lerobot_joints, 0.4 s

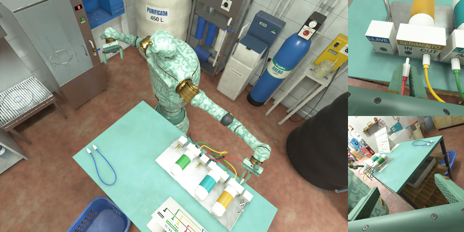R joints -12 52 50 133 -79 92 -51, 331 -286 217, 33 89 -31, 86 -41 -29, 110. L joints -40 42 100 64 -128 99 -102, 56 812 52, 64 28 -72, 23 -96 -17, 14. Torso joints 283. Base. Camera 636 741 1186, -36 -38 -85, -82 56 9
{"right_j1.pos": -11.5, "right_j2.pos": 51.7, "right_j3.pos": 49.6, "right_j4.pos": 132.9, "right_j5.pos": -78.7, "right_j6.pos": 92.2, "right_j7.pos": -50.9, "right_grip.pos": 100, "left_j1.pos": -39.6, "left_j2.pos": 41.6, "left_j3.pos": 99.7, "left_j4.pos": 63.7, "left_j5.pos": -128.1, "left_j6.pos": 99.3, "left_j7.pos": -102.3, "left_grip.pos": 12, "t1.pos": 282.7, "forward.pos": 0.0, "left.pos": 0.0, "turn_left.pos": 0.0}

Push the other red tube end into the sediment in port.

{"right_j1.pos": -11.5, "right_j2.pos": 51.7, "right_j3.pos": 49.6, "right_j4.pos": 132.9, "right_j5.pos": -78.7, "right_j6.pos": 92.2, "right_j7.pos": -50.8, "right_grip.pos": 100, "left_j1.pos": -38.0, "left_j2.pos": 42.2, "left_j3.pos": 98.1, "left_j4.pos": 62.3, "left_j5.pos": -128.2, "left_j6.pos": 97.4, "left_j7.pos": -102.5, "left_grip.pos": 0, "t1.pos": 282.7, "forward.pos": 0.0, "left.pos": 0.0, "turn_left.pos": 0.0}
